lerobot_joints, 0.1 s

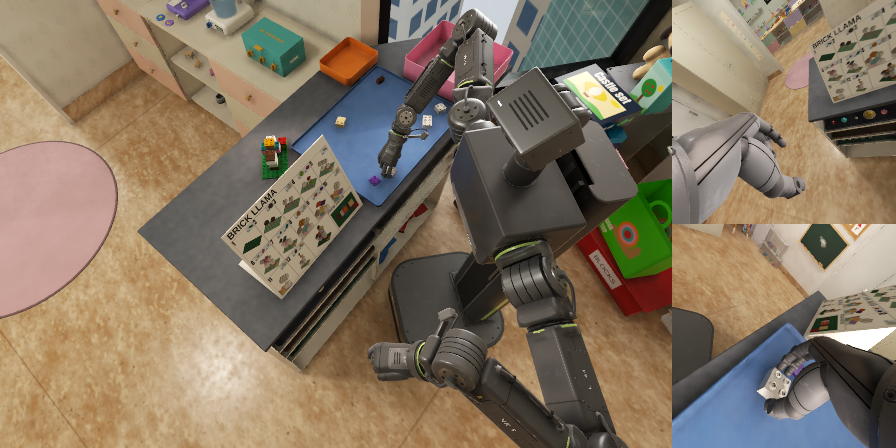R joints 68 113 -123 129 111 -16 -71, 211 -356 26, 0 0 -100, 66 76 0, 39, tips 12 13 105, 20 64 106, 5 65 105, -8 34 55, -18 33 50. L joints 134 90 -102 134 94 -81 31, 381 299 361, 0 0 -100, -97 26 0, 30, tips 13 -10 104, 12 -69 105, 5 -37 63, -8 -34 55, -17 -32 50. Torso joints 720. Base. Camera 454 389 1157, -2 -45 -89, -99 15 -6
{"right_j1.pos": 68.5, "right_j2.pos": 113.3, "right_j3.pos": -123.4, "right_j4.pos": 128.6, "right_j5.pos": 110.8, "right_j6.pos": -16.3, "right_j7.pos": -70.9, "right_grip.pos": 48, "right_thumb_x.pos": 12.5, "right_thumb_y.pos": 13.2, "right_thumb_z.pos": 104.6, "right_index_x.pos": 19.9, "right_index_y.pos": 64.2, "right_index_z.pos": 105.7, "right_middle_x.pos": 5.4, "right_middle_y.pos": 65.4, "right_middle_z.pos": 105.4, "right_ring_x.pos": -8.0, "right_ring_y.pos": 34.1, "right_ring_z.pos": 55.4, "right_little_x.pos": -17.6, "right_little_y.pos": 33.1, "right_little_z.pos": 49.6, "left_j1.pos": 133.7, "left_j2.pos": 90.0, "left_j3.pos": -101.7, "left_j4.pos": 133.7, "left_j5.pos": 94.0, "left_j6.pos": -81.0, "left_j7.pos": 31.2, "left_grip.pos": 37, "left_thumb_x.pos": 12.7, "left_thumb_y.pos": -9.9, "left_thumb_z.pos": 104.2, "left_index_x.pos": 12.3, "left_index_y.pos": -68.6, "left_index_z.pos": 105.5, "left_middle_x.pos": 5.4, "left_middle_y.pos": -36.6, "left_middle_z.pos": 62.7, "left_ring_x.pos": -8.2, "left_ring_y.pos": -33.6, "left_ring_z.pos": 55.1, "left_little_x.pos": -17.5, "left_little_y.pos": -32.4, "left_little_z.pos": 50.1, "t1.pos": 719.9, "forward.pos": 0.0, "left.pos": 0.0, "turn_left.pos": 0.0}

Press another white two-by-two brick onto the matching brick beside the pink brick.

{"right_j1.pos": 68.8, "right_j2.pos": 111.8, "right_j3.pos": -125.2, "right_j4.pos": 127.6, "right_j5.pos": 110.9, "right_j6.pos": -14.6, "right_j7.pos": -71.5, "right_grip.pos": 38, "right_thumb_x.pos": 12.5, "right_thumb_y.pos": 16.4, "right_thumb_z.pos": 104.5, "right_index_x.pos": 19.9, "right_index_y.pos": 58.2, "right_index_z.pos": 105.7, "right_middle_x.pos": 5.4, "right_middle_y.pos": 60.4, "right_middle_z.pos": 105.4, "right_ring_x.pos": -8.1, "right_ring_y.pos": 34.2, "right_ring_z.pos": 54.5, "right_little_x.pos": -17.4, "right_little_y.pos": 33.1, "right_little_z.pos": 49.8, "left_j1.pos": 133.7, "left_j2.pos": 90.0, "left_j3.pos": -101.7, "left_j4.pos": 133.7, "left_j5.pos": 94.0, "left_j6.pos": -81.0, "left_j7.pos": 31.2, "left_grip.pos": 37, "left_thumb_x.pos": 12.1, "left_thumb_y.pos": -9.9, "left_thumb_z.pos": 104.9, "left_index_x.pos": 12.4, "left_index_y.pos": -68.7, "left_index_z.pos": 105.5, "left_middle_x.pos": 5.4, "left_middle_y.pos": -36.6, "left_middle_z.pos": 62.8, "left_ring_x.pos": -8.2, "left_ring_y.pos": -33.7, "left_ring_z.pos": 54.5, "left_little_x.pos": -17.2, "left_little_y.pos": -32.5, "left_little_z.pos": 50.2, "t1.pos": 719.9, "forward.pos": 0.0, "left.pos": 0.0, "turn_left.pos": 0.0}
